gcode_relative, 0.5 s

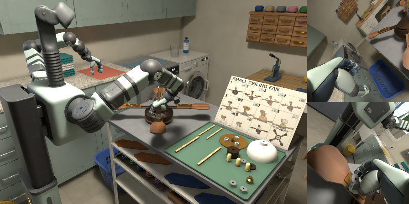R 498 -147 120, 1 0 -100, -68 74 -1, 28, tips 13 20 104, 18 59 105, 3 62 105, -10 63 103. L 427 332 282, 0 0 -100, -99 -17 0, 48, tips 13 -9 104, 17 -70 106, 4 -70 105, -10 -71 103. Base. Camera -270 -927 712, 62 66 -42, 73 -69 -1

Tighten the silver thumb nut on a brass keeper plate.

T1 G91 G1 X-0.4 Y-0.1 Z-0.3 A0.0 B-0.1 C0.3 S21.9
T1 M100 (thumb) -0.4 2.1 0.7
T1 M100 (index) -0.4 -2.7 0.1
T1 M100 (middle) -0.1 -4.2 0.4
T1 M100 (ring) 0.0 -6.8 0.0
T2 G91 G1 X-0.3 Y0.0 Z0.1 A0.0 B0.0 C0.0 S48.2
